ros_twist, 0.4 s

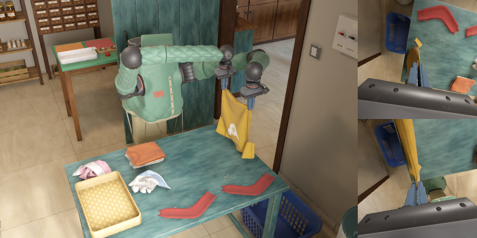R 620 150 342, 0 2 -100, -7 -100 -2, 5. L 873 134 344, 0 2 -100, -6 -100 -2, 4. Base. Camera 2075 -952 1282, -74 41 -54, 49 87 -1

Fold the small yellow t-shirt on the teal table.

right_twist: {linear: {x: -0.008, y: -0.086, z: -0.066}, angular: {x: 0.14, y: 0.00, z: 0.00}}
right_gripper: {position: 0.007}
left_twist: {linear: {x: -0.007, y: -0.087, z: -0.065}, angular: {x: 0.16, y: -0.02, z: -0.01}}
left_gripper: {position: 0.003}
cmd_vel: {linear: {x: 0.000, y: 0.000}, angular: {z: 0.000}}
